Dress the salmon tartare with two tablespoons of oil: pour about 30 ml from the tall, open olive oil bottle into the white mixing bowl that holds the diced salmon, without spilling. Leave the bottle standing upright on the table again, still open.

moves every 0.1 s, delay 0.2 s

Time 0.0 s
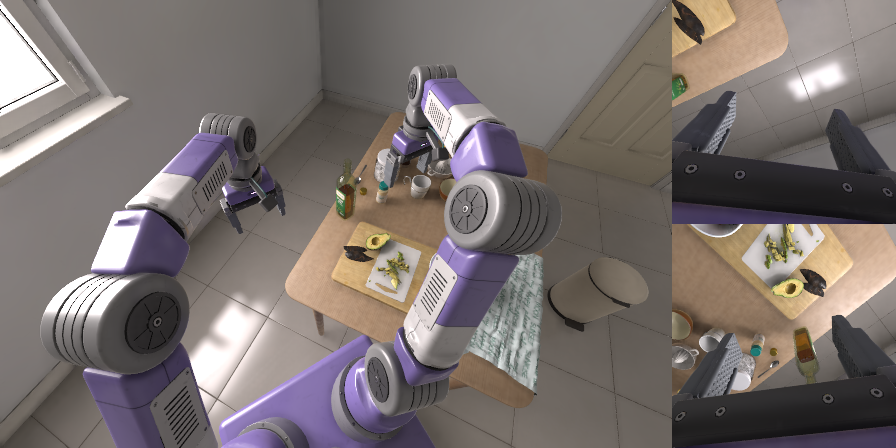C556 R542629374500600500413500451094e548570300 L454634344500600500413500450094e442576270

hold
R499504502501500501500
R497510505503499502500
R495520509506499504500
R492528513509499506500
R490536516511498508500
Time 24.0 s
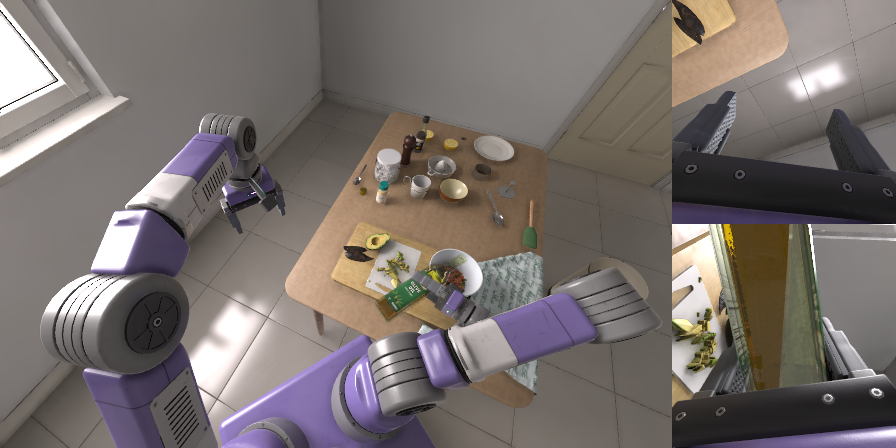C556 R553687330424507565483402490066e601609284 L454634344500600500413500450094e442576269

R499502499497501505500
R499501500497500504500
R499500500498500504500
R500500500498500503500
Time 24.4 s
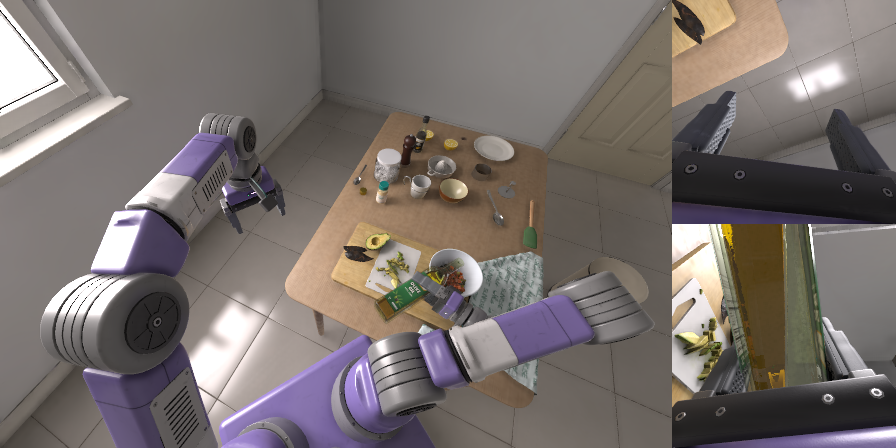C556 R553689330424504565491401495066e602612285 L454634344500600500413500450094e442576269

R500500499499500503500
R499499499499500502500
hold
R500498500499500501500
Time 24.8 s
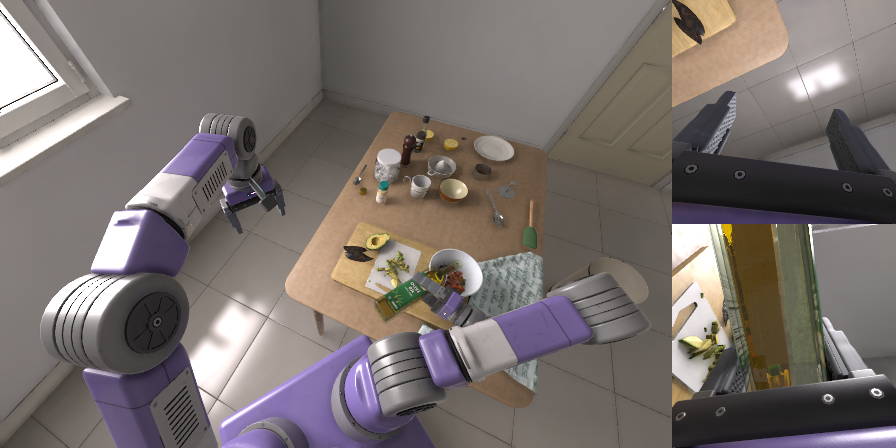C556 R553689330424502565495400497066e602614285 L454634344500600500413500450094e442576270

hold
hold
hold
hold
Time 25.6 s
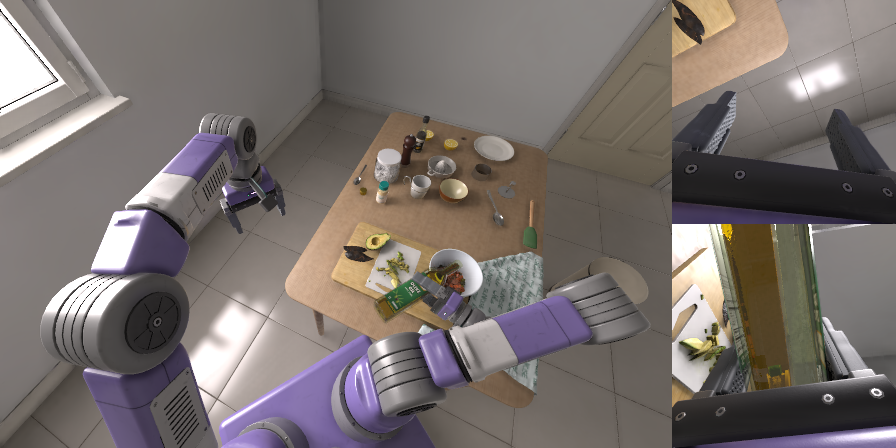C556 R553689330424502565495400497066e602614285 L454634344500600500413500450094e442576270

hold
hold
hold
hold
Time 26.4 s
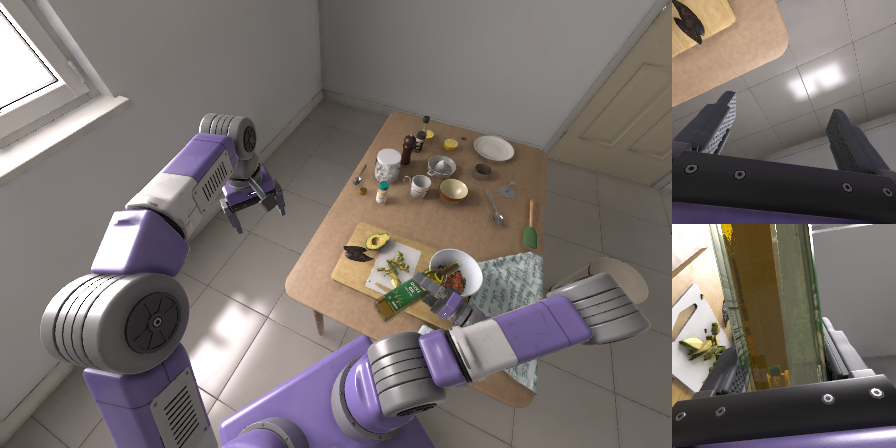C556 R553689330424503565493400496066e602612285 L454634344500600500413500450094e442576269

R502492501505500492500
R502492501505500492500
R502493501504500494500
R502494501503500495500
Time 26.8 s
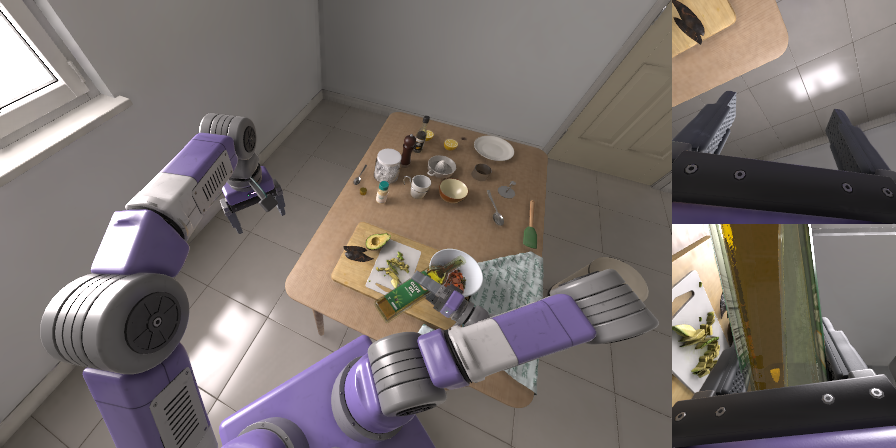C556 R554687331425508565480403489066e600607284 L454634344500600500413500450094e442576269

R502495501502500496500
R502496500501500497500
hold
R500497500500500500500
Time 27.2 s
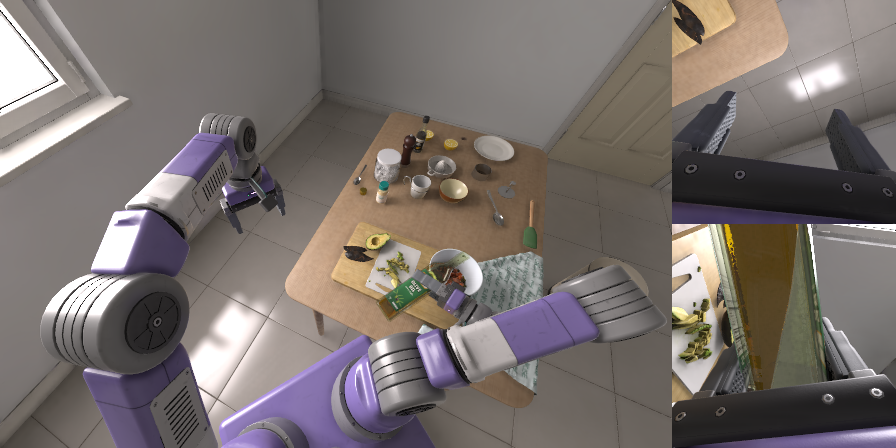C556 R555685331426511566472405484066e598604284 L454634344500600500413500450094e442576269

R500498500
hold
hold
hold
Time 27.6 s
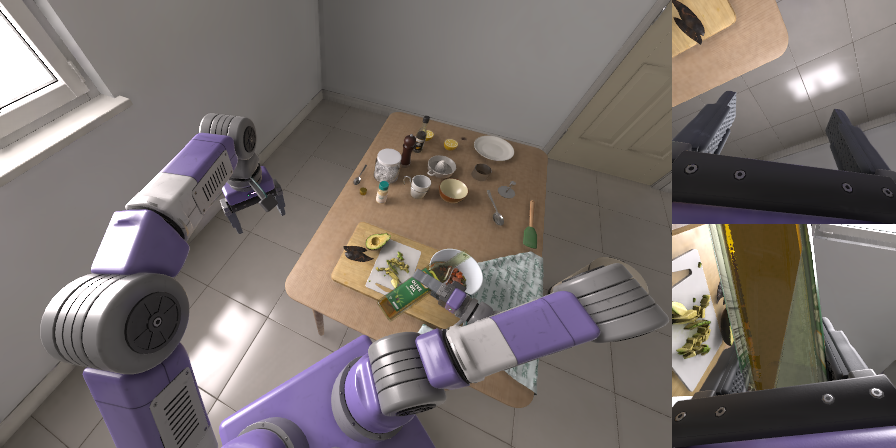C556 R555685331426512566470406483066e598603284 L454634344500600500413500450094e442576269

hold
hold
hold
hold
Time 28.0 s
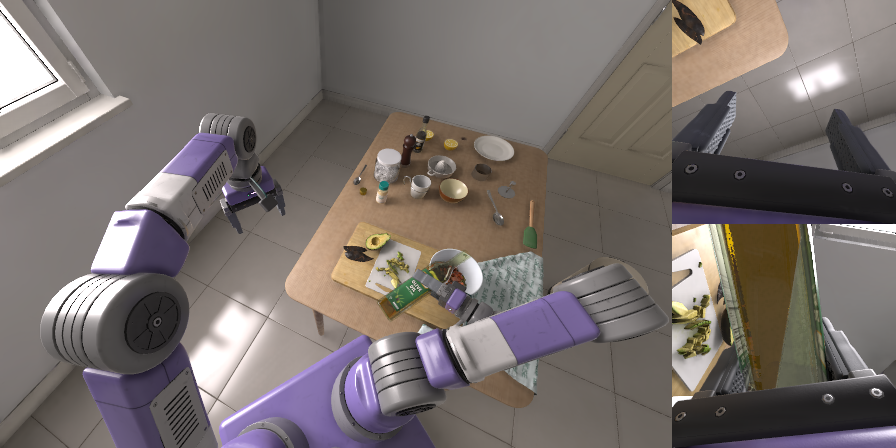C556 R555685331426512566471406483066e598603284 L454634344500600500413500450094e442576269

hold
hold
hold
hold
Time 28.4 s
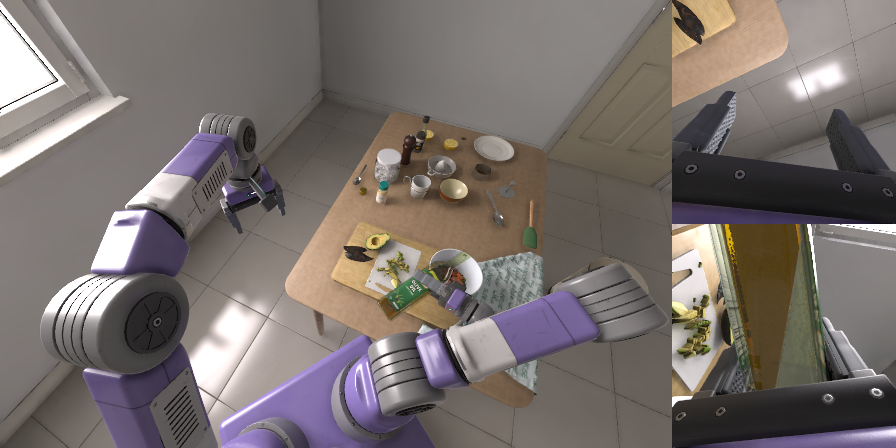C556 R555685331426512566471406483066e598603284 L454634344500600500413500450094e442576269

hold
hold
hold
hold
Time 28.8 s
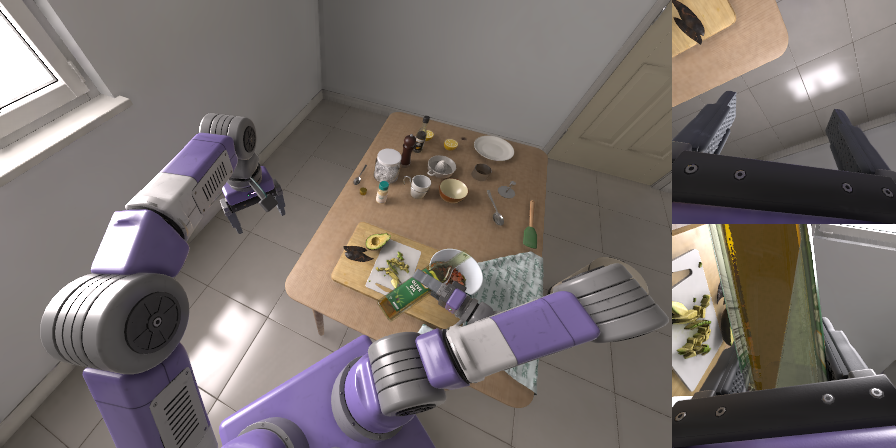C556 R555685331426512566471406483066e598603284 L454634344500600500413500450094e442576270

hold
hold
hold
hold
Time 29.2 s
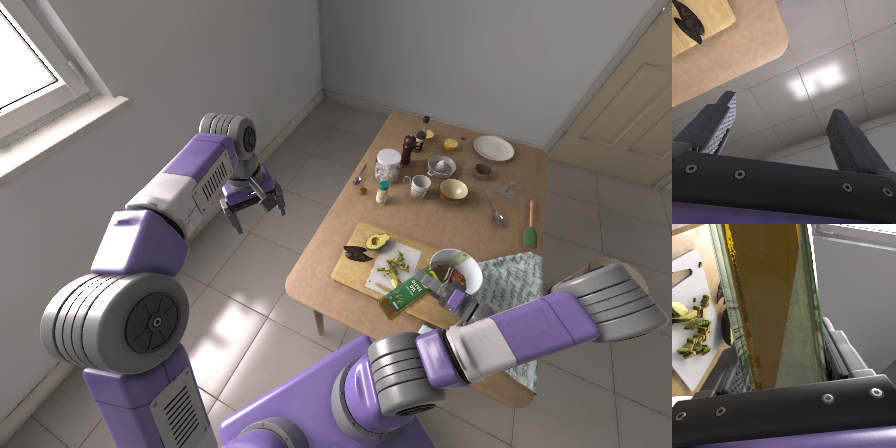C556 R555685331426512566471406483066e598603284 L454634344500600500413500450094e442576270

hold
hold
hold
hold
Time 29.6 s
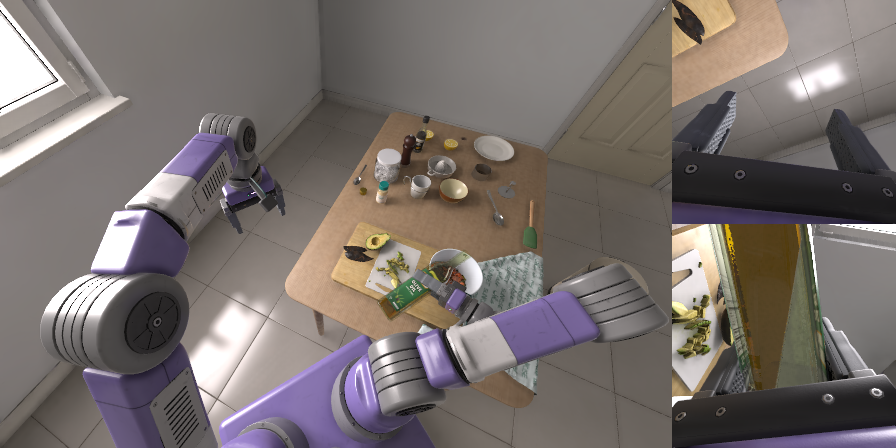C556 R555685331426512566471406483066e598603284 L454634344500600500413500450094e442576270

hold
hold
hold
hold
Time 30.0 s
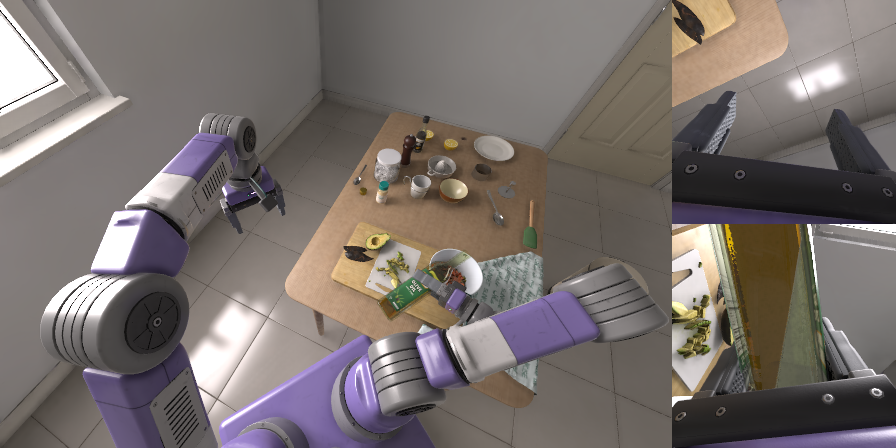C556 R555685331426512566471406483066e598603284 L454634344500600500413500450094e442576270

hold
hold
hold
hold
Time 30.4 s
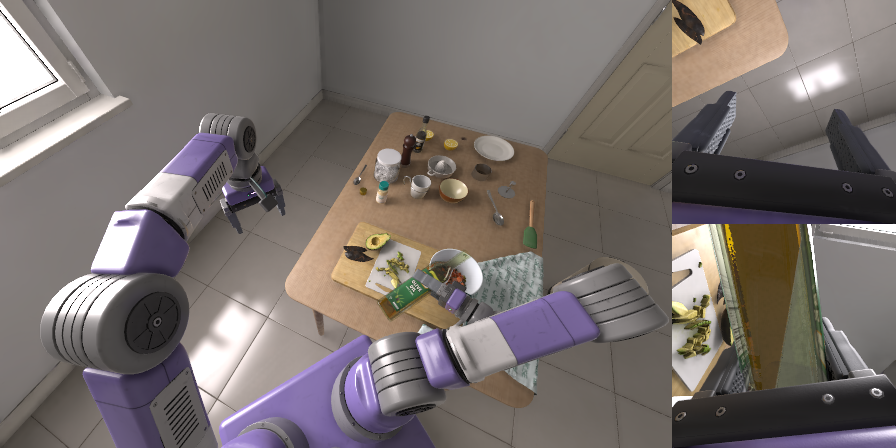C556 R555685331426512566471406483066e598603284 L454634344500600500413500450094e442576270

hold
hold
hold
hold
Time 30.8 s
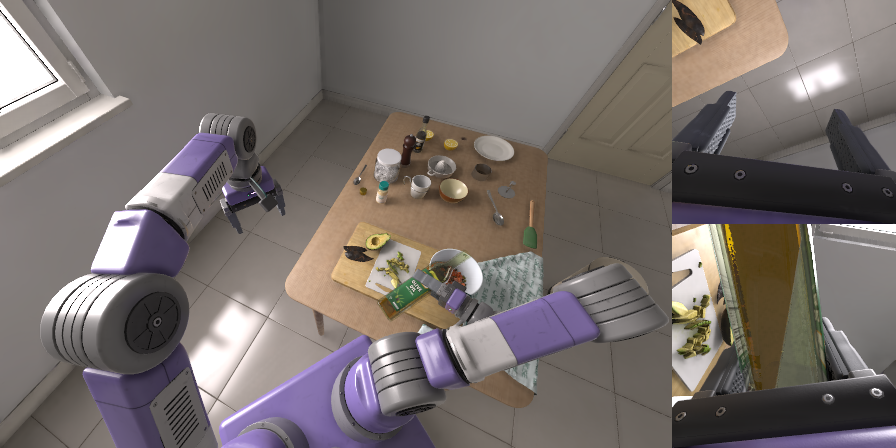C556 R555685331426512566471406483066e598603284 L454634344500600500413500450094e442576270

R498496502501500499500
R495494504502500496500
R490492509503499494500
R487490515505499492500
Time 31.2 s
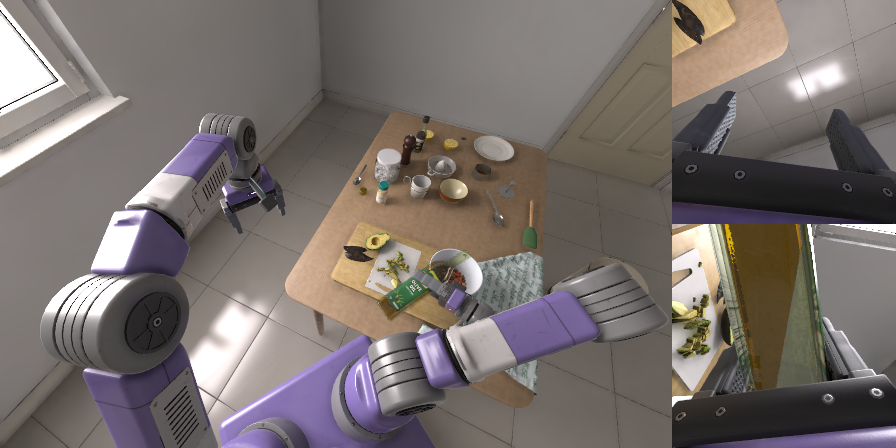C556 R554684332426512566469407482066e597602284 L454634344500600500413500450094e442576270

R482488523507498489500
R478487531508497486500
R475486537508497485500
R474487541509497486500
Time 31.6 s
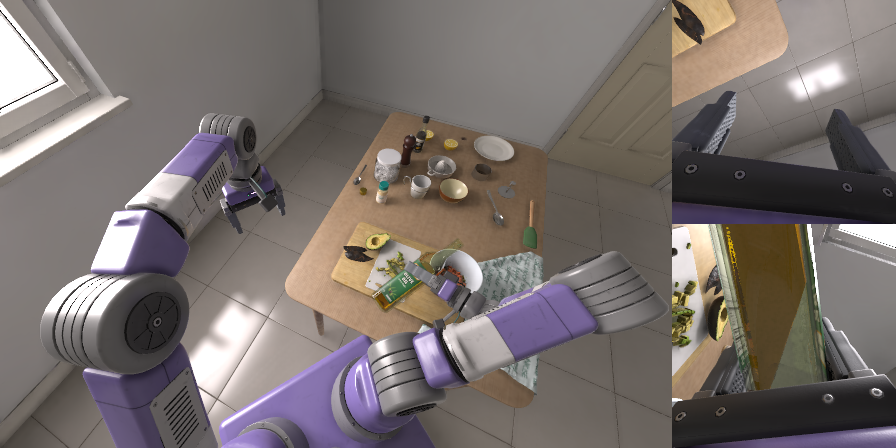C556 R548680340427518566455415473066e591595288 L454634344500600500413500450094e442576270

R474488544509497486500e485491515
R475489546509496485500e486494515
R475490548510496485500
R475491549510497486500
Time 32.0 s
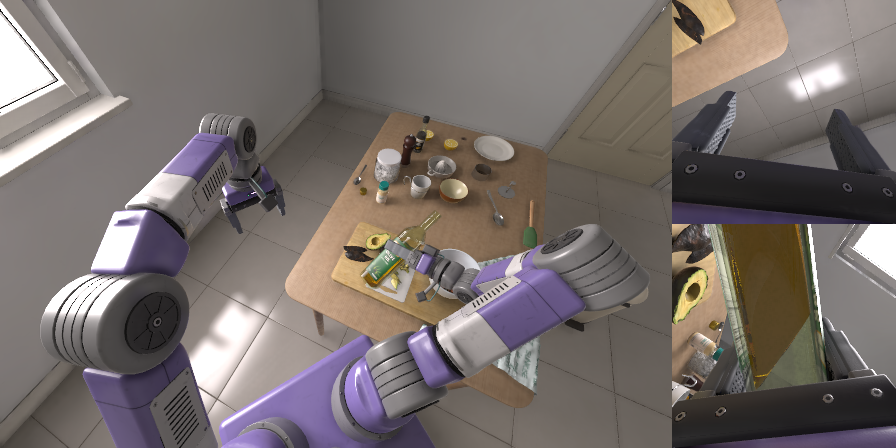C556 R537676358429525566439432460066e585591295 L454634344500600500413500450094e442576269

R475492549510497487500
R476493549509497487500
R477494550509497487500
R477496551510496487500
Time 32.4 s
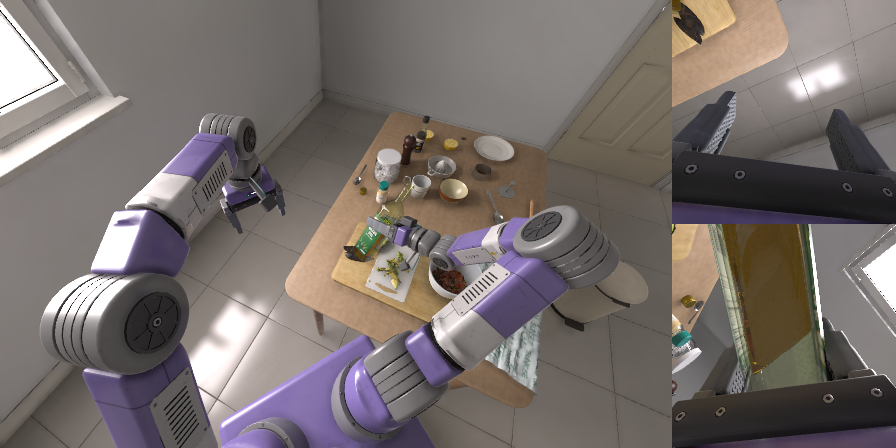C556 R526673379431530566429454447066e580592304 L454634344500600500413500450094e442576269

R477498551510496488500e492520528
R478501551510497488500e491523529
R478505550510497488500e488526531
R479510549510497489500e485529532
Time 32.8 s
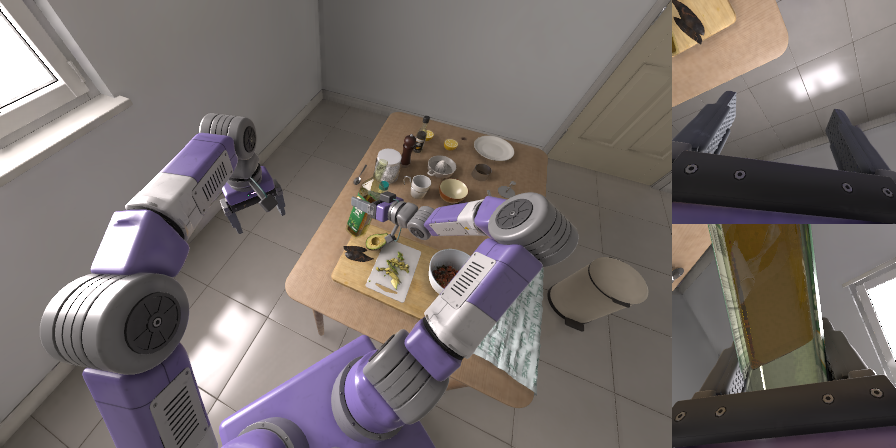C556 R516673400434533567425476438066e576600316 L454634344500600500413500450094e442576269

R481518545508498491500e483534532
R483526539506499493500e483537529
R489531527504500496500
R494531517
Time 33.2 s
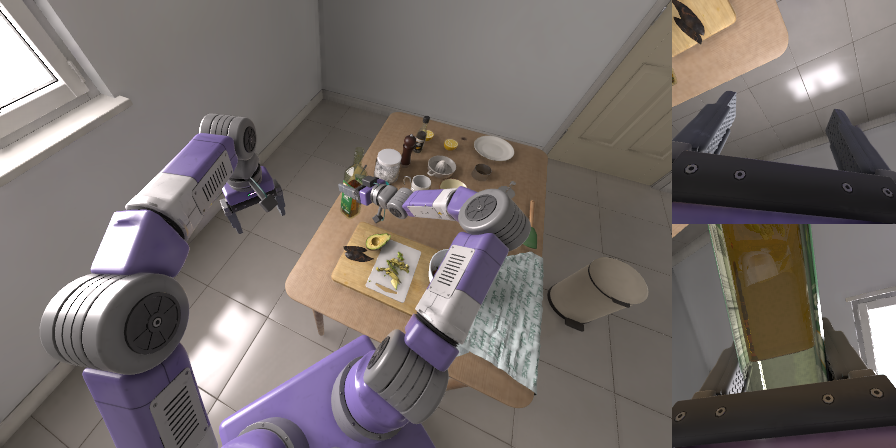C556 R506680420436534569426496433066e570615329 L454634344500600500413500450094e442576269

R498525508
R499518503
R501512501
R501509500
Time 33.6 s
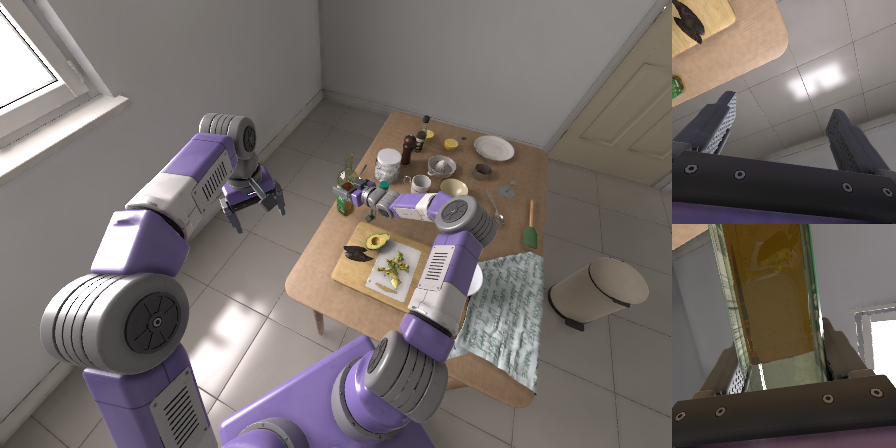C556 R503693426437534570426499433066e567625334 L454634344500600500413500450094e442576269

R501503500
hold
hold
hold
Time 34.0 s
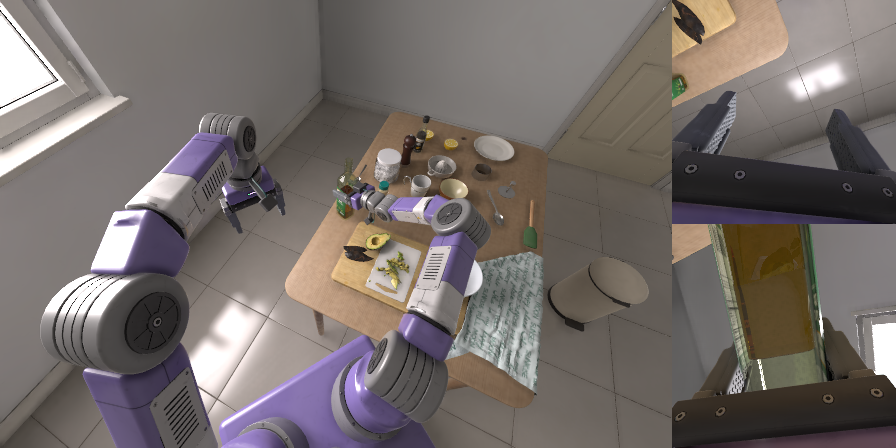C556 R503696427437534570426500433066e567627335 L454634344500600500413500450094e442576270

hold
hold
hold
hold
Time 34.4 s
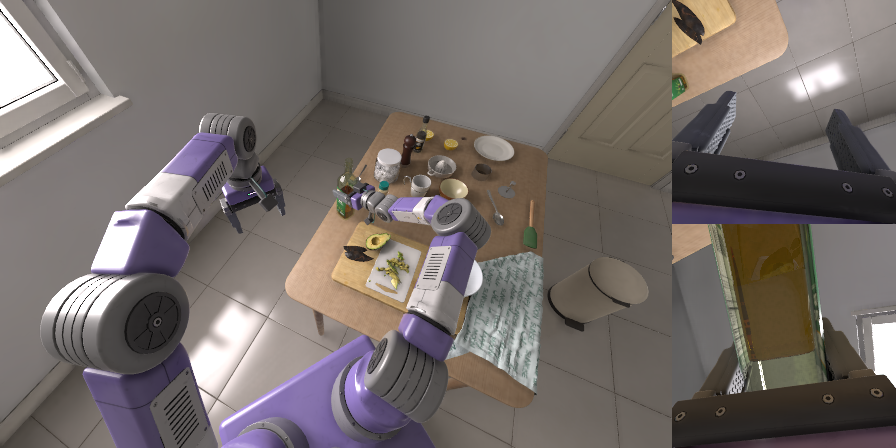C556 R503696427437533570426500433066e567627335 L454634344500600500413500450094e442576270

hold
hold
hold
hold
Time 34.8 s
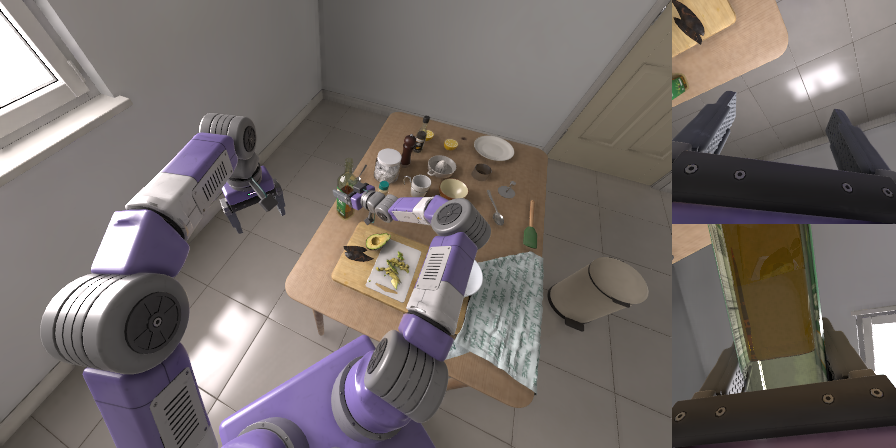C556 R503696427437533570426500433066e567628335 L454634344500600500413500450094e442576270

hold
hold
hold
hold
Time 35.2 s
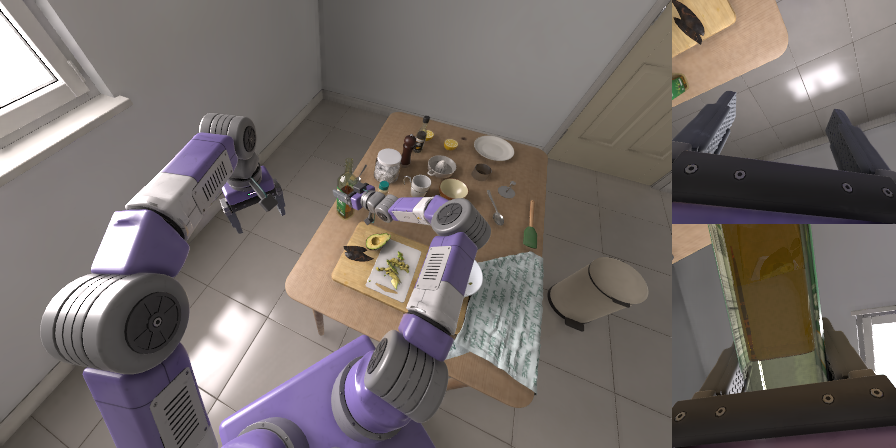C556 R503696427437533570426500433066e567628335 L454634344500600500413500450094e442576270

hold
hold
hold
hold
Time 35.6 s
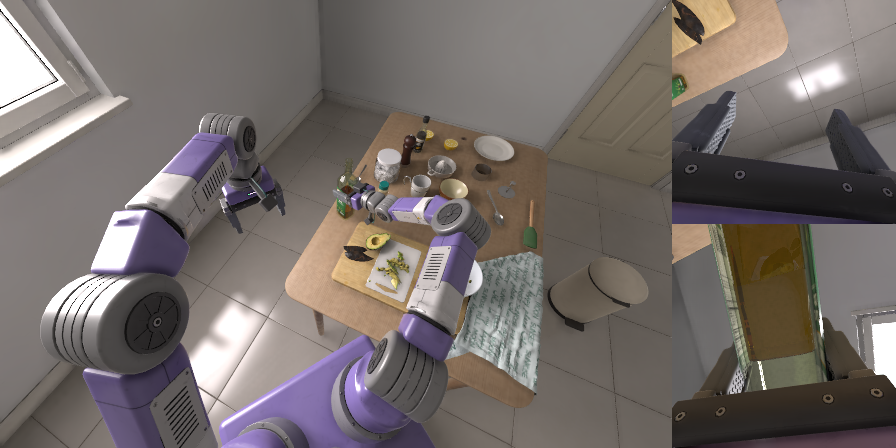C556 R503696427437533570426500433066e567628335 L454634344500600500413500450094e442576270

hold
hold
hold
hold
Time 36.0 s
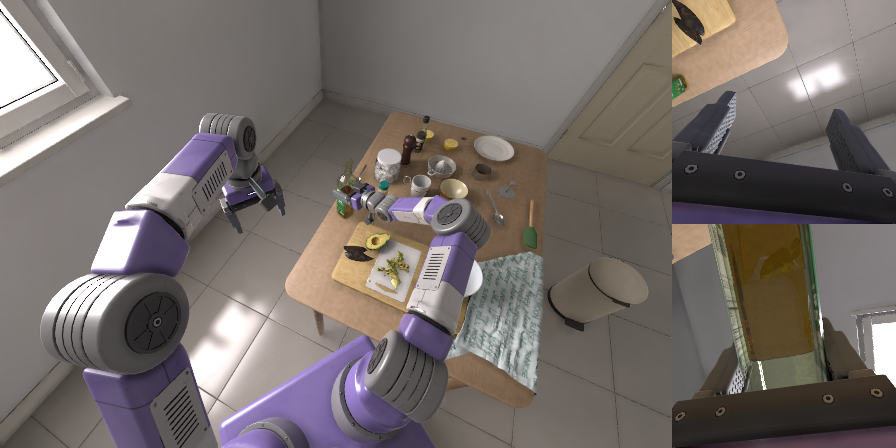C556 R503696427437533570426500433066e567628335 L454634344500600500413500450094e442576270

hold
hold
hold
hold
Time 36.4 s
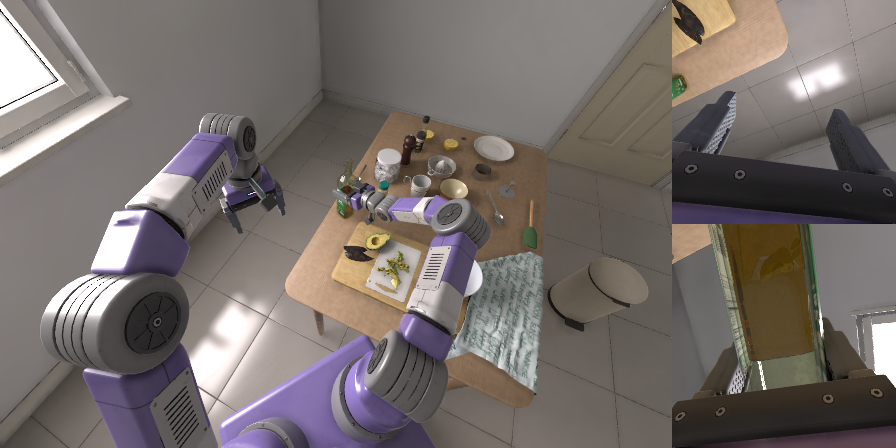C556 R503696427437533570426500433066e567628335 L454634344500600500413500450094e442576270

hold
hold
hold
hold
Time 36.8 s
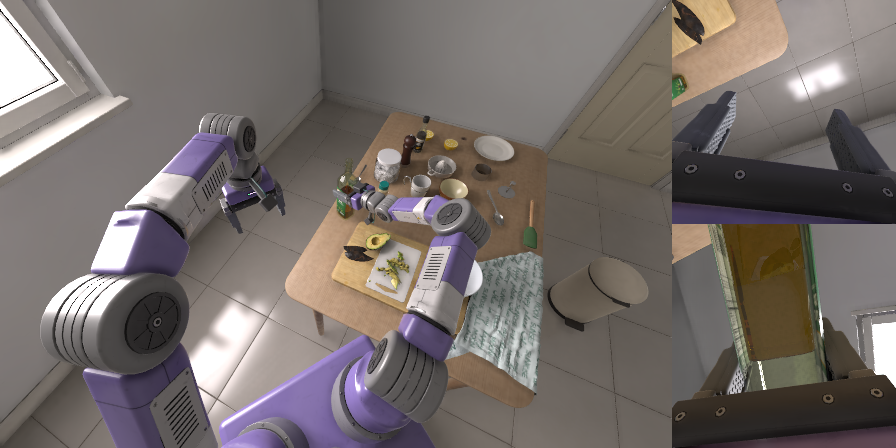C556 R503696427437533570426500433066e567628335 L454634344500600500413500450094e442576270

hold
hold
R500502500500500499528
hold
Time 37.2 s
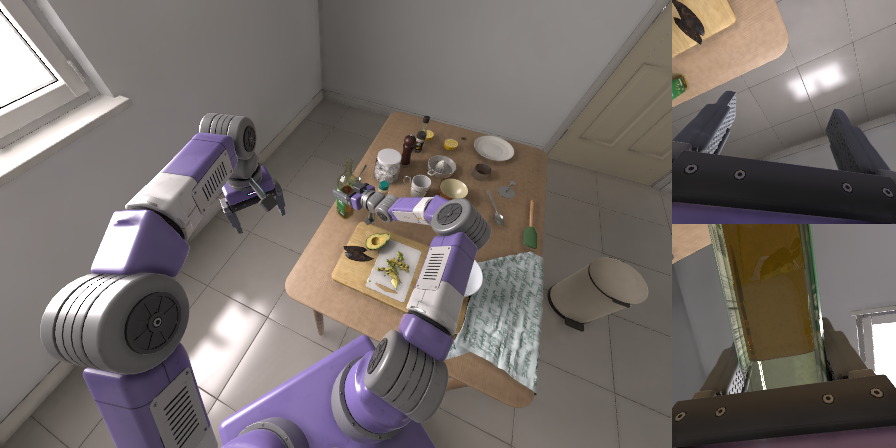C556 R503696427437533570426500433066e567628335 L454634344500600500413500450094e442576270

hold
hold
hold
hold
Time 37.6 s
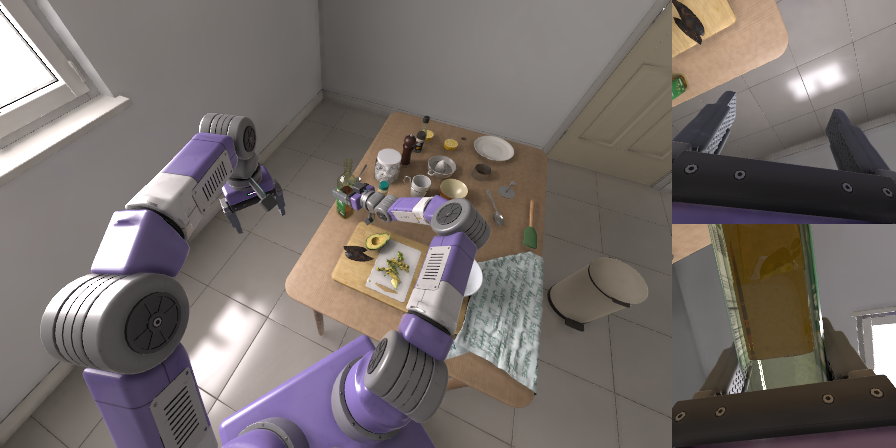C556 R504696427437534570426501433073e567628335 L454634344500600500413500450094e442576270

hold
hold
R502499498
R506499493
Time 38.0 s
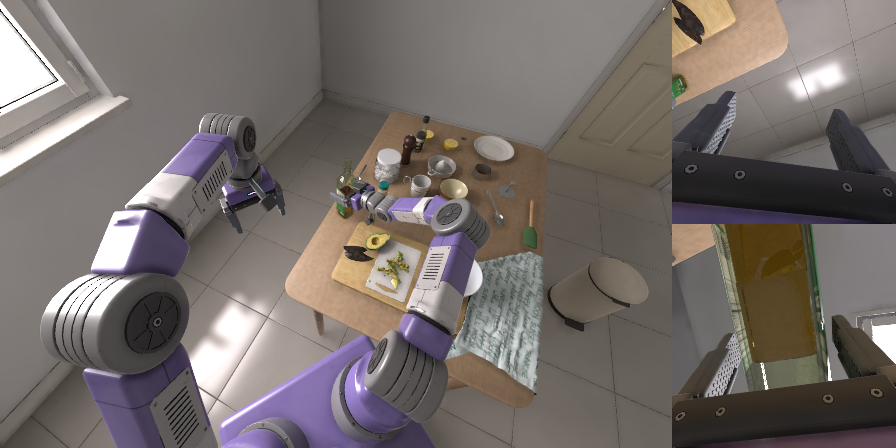C556 R504696427437534570426501433094e566628335 L454634344500600500413500450094e442576270

R512498487
R518497481
R524494474
R528491469
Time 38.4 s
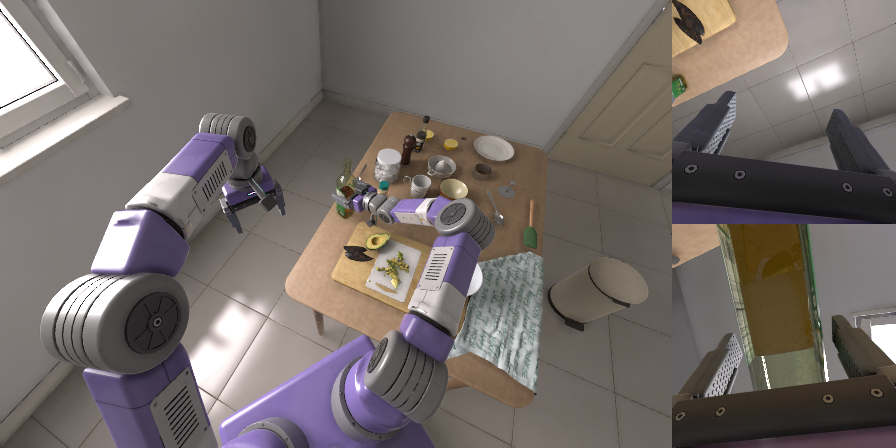C556 R507696423437534570426501433094e570624332 L454634344500600500413500450094e442576270

R528489469
R525489472
R519490478
R513492485
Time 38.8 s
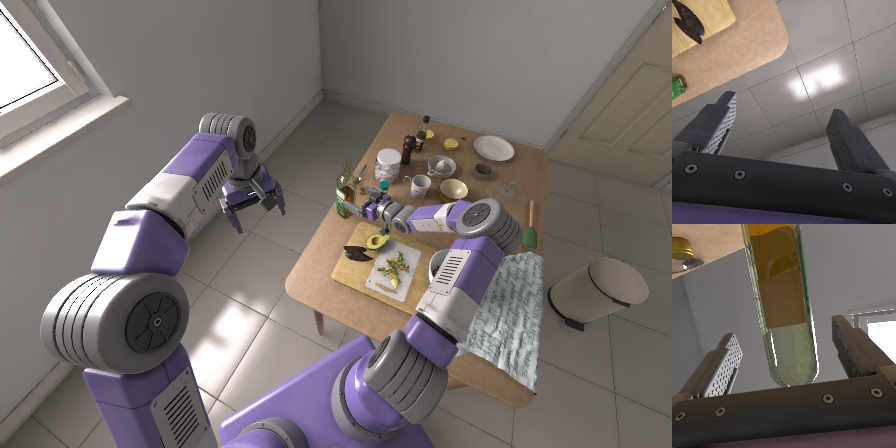C556 R518692411437534570426501433094e578614324 L454634344500600500413500450094e442576270

R508495492
hold
hold
hold
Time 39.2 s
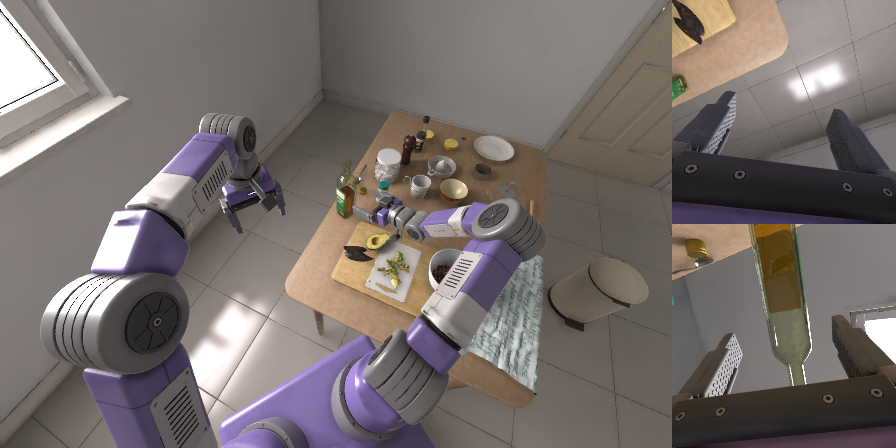C556 R524689405437534570426501433094e579610321 L454634344500600500413500450094e442576270

hold
hold
R500500500
hold
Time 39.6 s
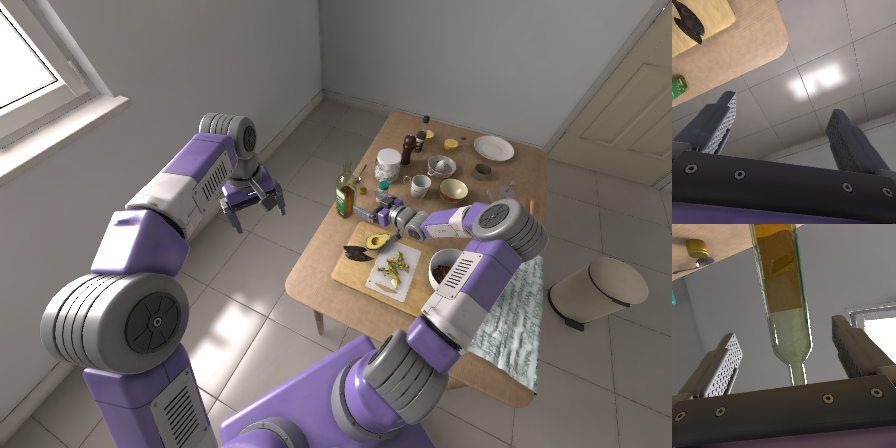C556 R524689405437534570426501433094e579611321 L454634344500600500413500450094e442576270

hold
hold
hold
hold
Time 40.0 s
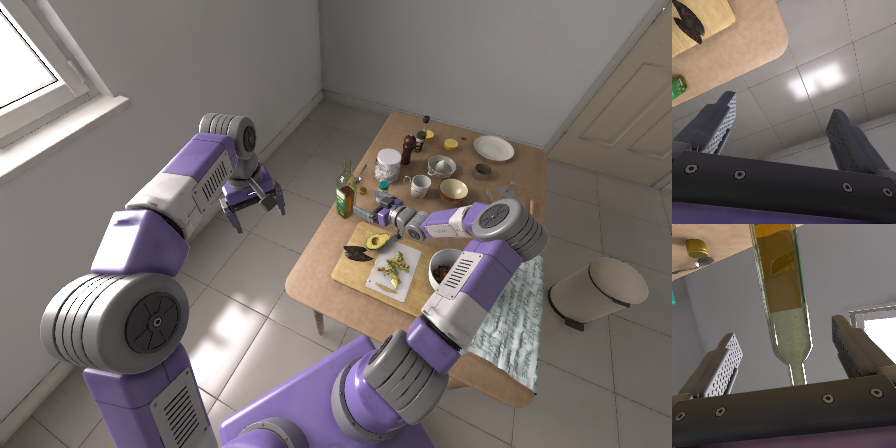C556 R524689405437534570426501433094e579611321 L454634344500600500413500450094e442576270

hold
hold
hold
hold
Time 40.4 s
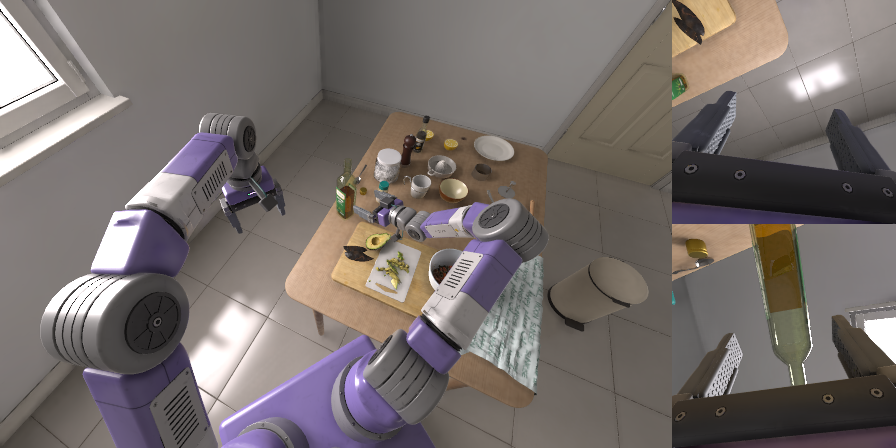C556 R524689405437534570426501433094e579611321 L454634344500600500413500450094e442576270

hold
hold
hold
hold
